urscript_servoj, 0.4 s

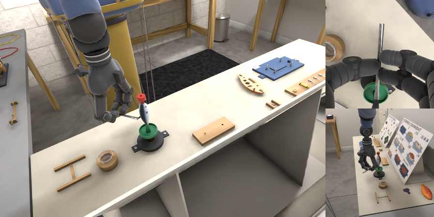R joints 103 32 -126 125 -60 -6 48, 577 -142 94, -1 0 -100, -64 77 1, 0, tips 0 -12 159, 15 9 160, -15 8 160. Torso joints 827. Base. Camera 1037 -197 484, -68 30 -66, 48 87 -10
servoj([1.7980, 0.5567, -2.2003, 2.1762, -1.0436, -0.1116, 0.8353])
rq_move(255)
set_thumb([0.000, -0.012, 0.159])
set_index([0.015, 0.009, 0.160])
set_middle([-0.015, 0.008, 0.160])
set_torso([0.827])
set_base([0.000, 0.000, 0.0000])

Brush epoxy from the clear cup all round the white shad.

servoj([1.7429, 0.5586, -2.1824, 2.1499, -1.0517, -0.1558, 0.7974])
rq_move(254)
set_thumb([0.000, -0.006, 0.156])
set_index([0.015, 0.001, 0.155])
set_middle([-0.015, -0.001, 0.154])
set_torso([0.829])
set_base([0.000, 0.000, 0.0001])
